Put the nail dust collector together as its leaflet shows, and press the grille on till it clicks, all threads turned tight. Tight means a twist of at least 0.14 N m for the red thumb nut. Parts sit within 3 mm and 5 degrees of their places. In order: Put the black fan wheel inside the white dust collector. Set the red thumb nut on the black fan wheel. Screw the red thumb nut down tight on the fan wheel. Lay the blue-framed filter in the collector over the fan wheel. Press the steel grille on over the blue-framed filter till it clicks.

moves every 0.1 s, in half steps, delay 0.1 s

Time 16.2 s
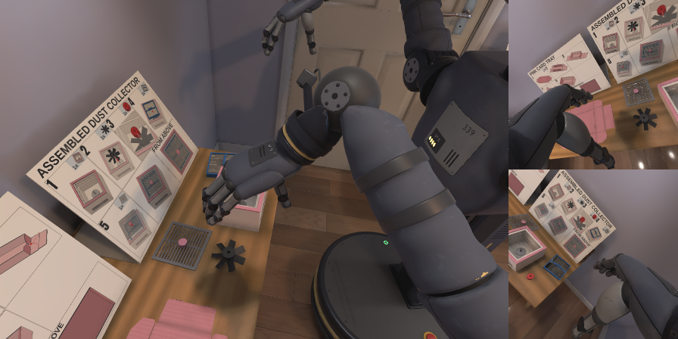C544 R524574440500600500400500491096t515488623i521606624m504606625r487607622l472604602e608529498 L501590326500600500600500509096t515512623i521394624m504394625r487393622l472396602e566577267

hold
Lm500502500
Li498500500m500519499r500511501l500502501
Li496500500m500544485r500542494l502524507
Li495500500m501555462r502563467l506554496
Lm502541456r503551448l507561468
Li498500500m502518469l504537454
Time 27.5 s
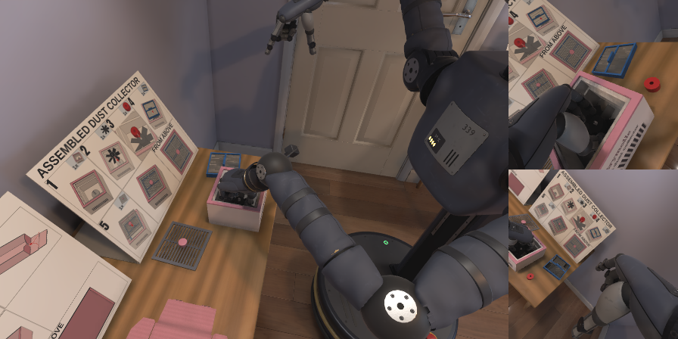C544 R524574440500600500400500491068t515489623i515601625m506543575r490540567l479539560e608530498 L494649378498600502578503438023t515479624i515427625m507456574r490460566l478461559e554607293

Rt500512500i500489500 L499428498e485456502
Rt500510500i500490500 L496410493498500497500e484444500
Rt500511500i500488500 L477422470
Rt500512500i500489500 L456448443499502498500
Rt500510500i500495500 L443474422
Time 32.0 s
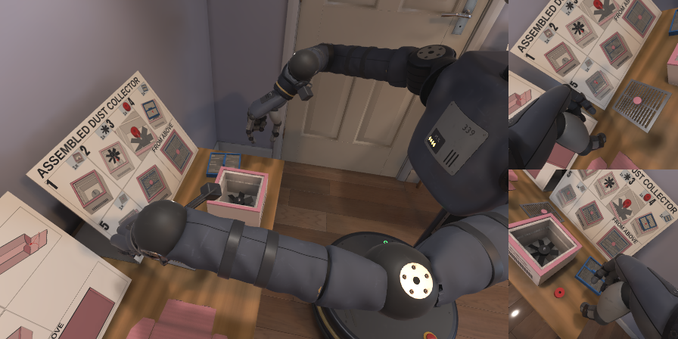C544 R509626411504600496401504485022t515521624i515573625m506543575r490540566l479539560e557599490 L456628326500600500576500435023t515479624i515427625m507456574r490460566l478461559e549590296

R502496468507492507500e478490479
R500498481
hold
R502500499500500500500
hold
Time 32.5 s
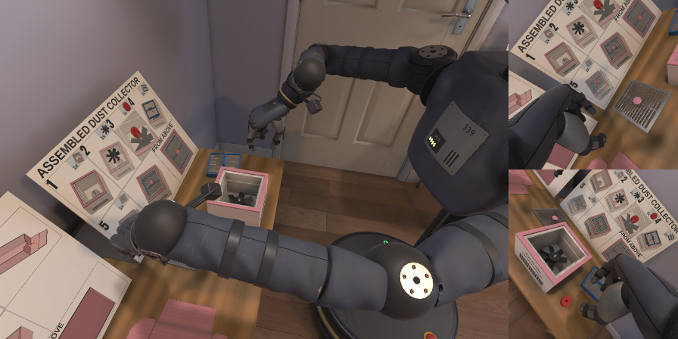C544 R509625405500600500402500481022t515521624i515573625m506543575r490540566l479539560e554598486 L456628326500600500576500435023t515479624i515427625m507456574r490460566l478461559e549590296

hold
R500526500
R500552500
R498578501
R498590501
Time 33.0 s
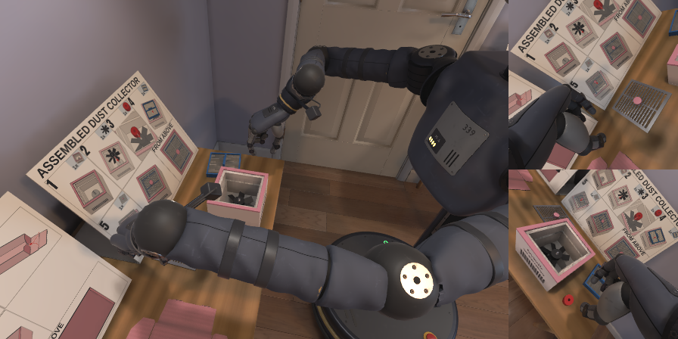C544 R510633405500600500402500481022t515521624i515573625m506543575r490540566l479539560e556602487 L456628326500600500576500435023t515479624i515427625m507456574r490460566l478461559e549590296

R501584502
R503562501
R500534500
hold
hold
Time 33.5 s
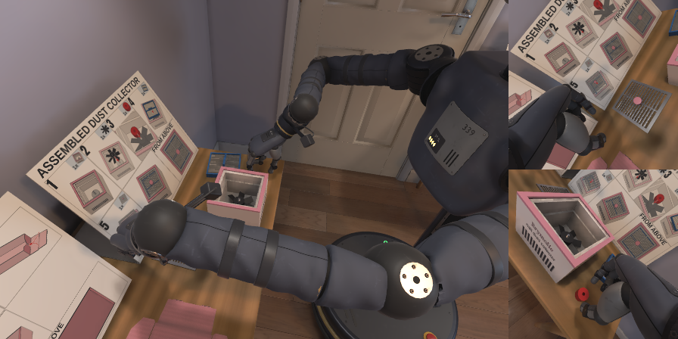C544 R510649405500600500402500481022t515521624i515573625m506543575r490540566l479539560e559609487 L456628326500600500576500435023t515479624i515427625m507456574r490460566l478461559e549590296

hold
hold
R502510499e501498502
R502524499e502500503
R500530500e504506502
R500528500t500504500i500497500e506516499
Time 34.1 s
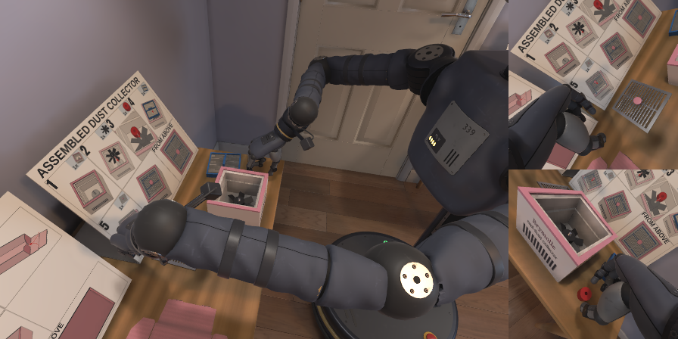C544 R510653405500600500402500481022t515521624i515573625m506543575r490540566l479539560e559609487 L456628326500600500576500435023t515479624i515427625m507456574r490460566l478461559e549590296

R500516500t500505500i500491500e506510501
R502506499
Rt500504500i500497500
Rt500504500i500497500
R500500500
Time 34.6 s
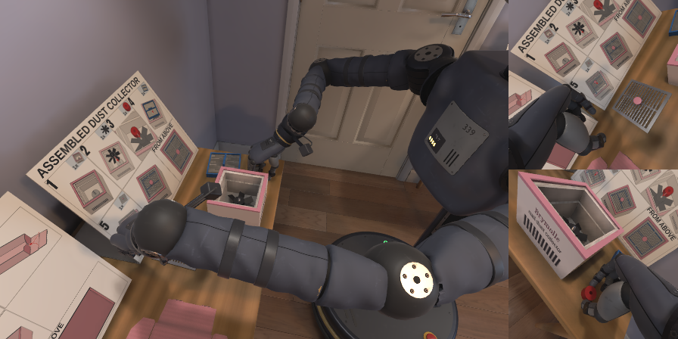C544 R510656405500600500402500481013t515526624i515565625m506543575r490540566l479539560e560611487 L456628326500600500576500435023t515479624i515427625m507456574r490460566l478461559e549590296

Rt500501500i500499500
Rt500507498i501493498m500500498r500500499l500500499
Rt501514496i502487496m500500497r500500497l500500497
R500496500t501516495i502485495m500500497
R501478502i502485495m500500497r500500497l501500497
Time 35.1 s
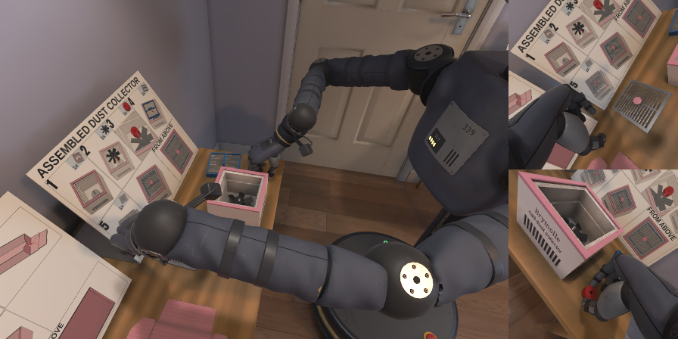C544 R510656405500600500402500481009t515529624i516564625m506543572r490540564l479539558e560611487 L456628326500600500576500435023t515479624i515427625m507456574r490460566l478461559e549590296

R500452500501498502500i502485495m500500497r500500497l501500498
R499424498m500500497l501500498
R497406495500496500500m500500497r500500497l500500498
R491408482499484498500
R483422468500472500500m500500497r500501497l500500498
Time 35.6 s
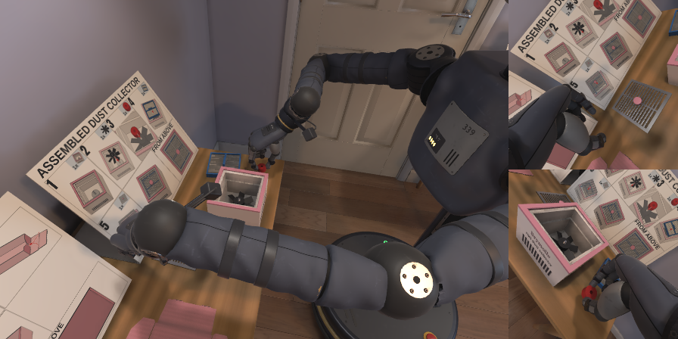C544 R509638404499600500402499478009t515530624i515564625m506544568r490540560l479539554e556603486 L456628326500600500576500435023t515479624i515427625m507456574r490460566l478461559e549590296

R475448459500466500500e472472477
R473474456500464500500m500500497l500501498e476482477
R475492455500464500500m500500497r499501498
R476500456498464501500
R476504456498464501500
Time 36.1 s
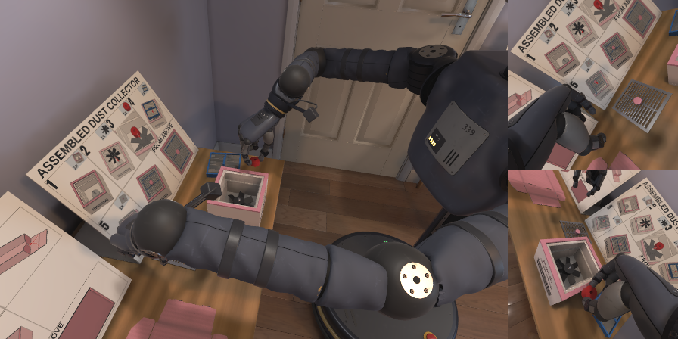C544 R503629393500600500414500448009t515530624i515564625m506544564r490541557l479540552e550599479 L456628326500600500576500435023t515479624i515427625m507456574r490460566l478461559e549590296

R473504456500462500500m500501499r500502499l500501499
R473506456500462500500
R474506457498464501500
R480506463498470501500
R485504472500476500500
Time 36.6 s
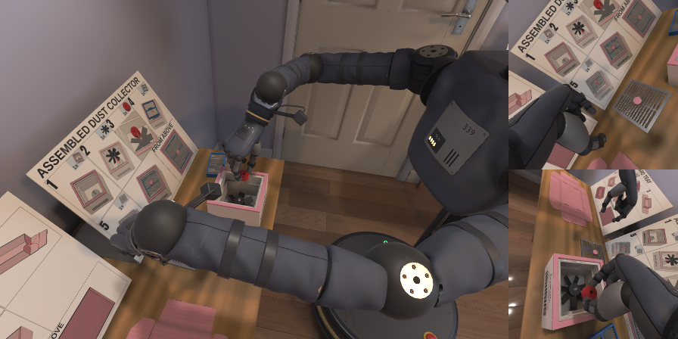C544 R496630381500600500437500422009t515530624i515564625m506545562r490543556l478541551e544600470 L456628326500600500576500435023t515479624i515427625m507456574r490460566l478461559e549590296

R491502485
R497500495498496501500
hold
hold
hold
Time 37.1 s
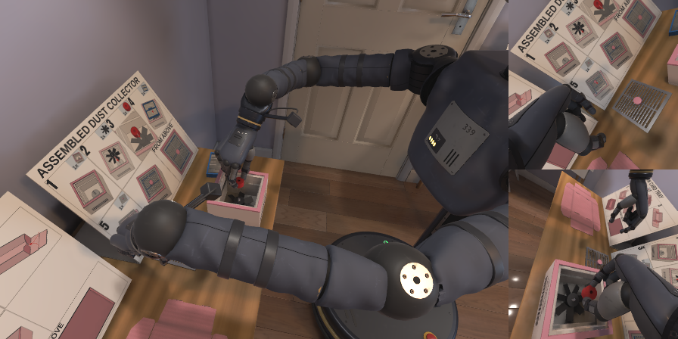C544 R494631378500600499444499417009t515530624i515564625m506545562r490543556l478541551e544600468 L456628326500600500576500435023t515479624i515427625m507456574r490460566l478461559e549590296

hold
R500516500
R501532502502500499500
R501548502
R500554500
